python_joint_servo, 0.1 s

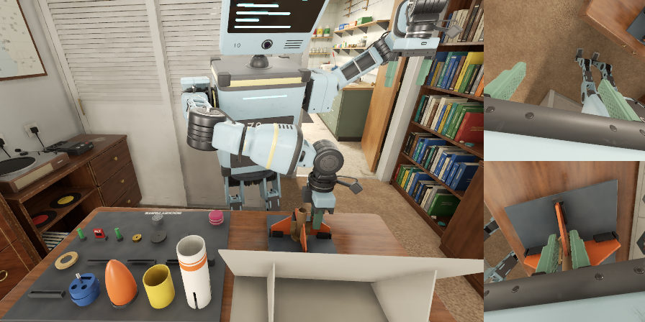R joints 103 3 -102 75 -86 78 -2, 480 36 73, 0 0 -100, 96 -29 0, 18. L joints 3 118 42 106 -52 109 -145, 317 392 421, 0 0 -100, 0 -100 0, 110. Torso joints 500. Base. Camera 910 -275 521, -87 20 -45, 23 97 -2
right.servo_j([1.790, 0.054, -1.779, 1.305, -1.507, 1.368, -0.029])
right.gripper.move(0.018)
left.servo_j([0.050, 2.065, 0.734, 1.842, -0.916, 1.900, -2.532])
left.gripper.move(0.110)
torso.move(0.500)
base.move(0.000, 0.000, 0.000)

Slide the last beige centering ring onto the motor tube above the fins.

right.servo_j([1.809, 0.058, -1.766, 1.314, -1.493, 1.387, -0.027])
left.servo_j([0.051, 2.065, 0.734, 1.843, -0.916, 1.900, -2.531])
